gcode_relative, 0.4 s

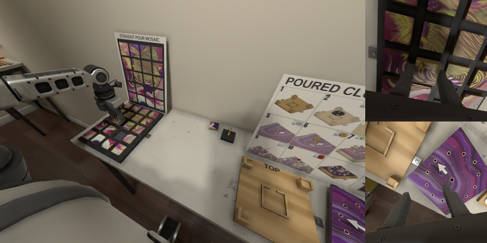R 297 -324 131, 0 0 -100, 69 -72 0, 58. L 369 488 45, 0 0 -100, -1 -100 0, 41. Base. Head 25 44. Camera 115 35 433, 65 30 -69, 42 -91 0

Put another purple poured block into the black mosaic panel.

T2 G91 G1 X-0.1 Y0.3 Z-12.5 A0.0 B0.0 C-0.4 S30.9
